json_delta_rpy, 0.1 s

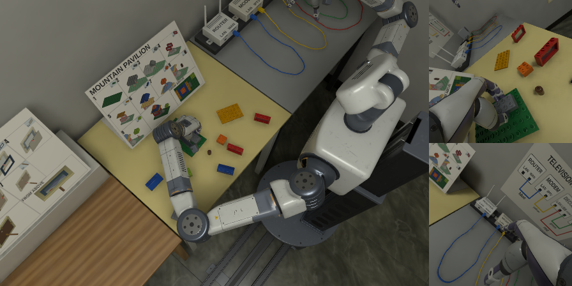R 399 -400 256, 0 0 -100, 100 0 0, 96, tips 15 -12 123, 21 106 124, 4 106 125, -13 107 122, -28 104 102. L 518 181 25, 0 0 -100, 3 100 0, 26, tips 15 -25 124, 24 -65 125, 6 -66 124, -10 -43 56, -22 -41 51. Base. Camera 148 585 1252, 21 -32 -92, -83 -56 0

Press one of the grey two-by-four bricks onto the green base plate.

{"left": {"position": {"x": -0.2, "y": 0.1, "z": 2.4}, "rotation": {"roll": -0.2, "pitch": -0.1, "yaw": 0.0}, "grip": 0.14, "thumb": {"thumb_x": -1.2, "thumb_y": 10.0, "thumb_z": 2.0}, "index": {"index_x": 0.8, "index_y": -5.1, "index_z": 1.1}, "middle": {"middle_x": 0.1, "middle_y": -4.2, "middle_z": 1.1}}}
